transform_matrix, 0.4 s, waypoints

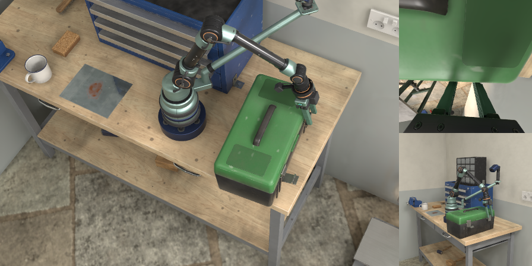R 211 410 143, 11 22 -97, -76 64 6, 35. Camera 1163 -93 1794, -52 7 -85, 26 96 -9
matrix: -0.635 -0.764 0.114 0.211 -0.733 0.643 0.221 0.410 -0.242 0.057 -0.969 0.143; gripper: 0.035

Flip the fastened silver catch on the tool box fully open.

matrix: -0.640 -0.759 0.120 0.218 -0.727 0.649 0.227 0.421 -0.250 0.058 -0.967 0.137; gripper: 0.030
